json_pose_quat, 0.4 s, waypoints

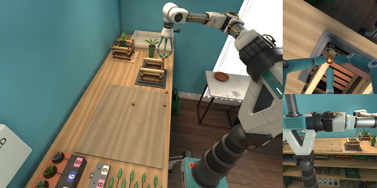R 384 -552 152, 0 0 -100, 7 100 0, 17, tips 0 -15 199, 13 7 199, -13 7 199. Base. Camera 461 407 721, 5 -70 -71, -99 -10 3
{"arm": {"position": [0.384, -0.552, 0.152], "rotation": [0.001, 0.037, 0.999, 0.000], "gripper": 0.017, "thumb": [0.000, -0.015, 0.199], "index": [0.013, 0.007, 0.199], "middle": [-0.013, 0.007, 0.199]}, "base": [0.000, 0.000, 0.000]}

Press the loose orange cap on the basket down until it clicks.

{"arm": {"gripper": 0.005, "thumb": [0.000, -0.008, 0.199], "index": [0.007, 0.004, 0.199], "middle": [-0.007, 0.004, 0.199]}}
